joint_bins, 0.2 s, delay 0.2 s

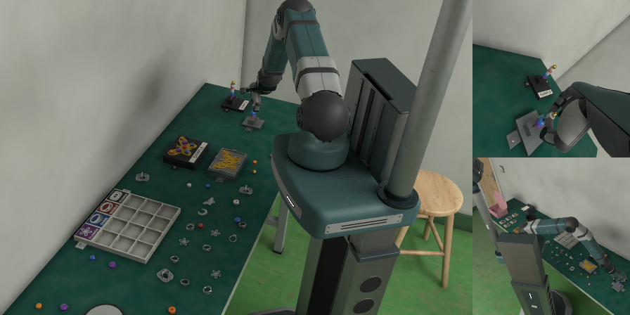R joints 97 67 83 -10 0, -6 -658 71, -1 -5 -100, -12 -99 5, 3, tips 17 32 106, 18 57 108, 7 43 71. Torso joints 777. Base. Camera 540 905 1083, -24 -76 -60, -96 26 6

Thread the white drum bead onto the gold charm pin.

128 129 128 128 128 3 128 128 128 128 128 128 128 128 128 128 128 128 128
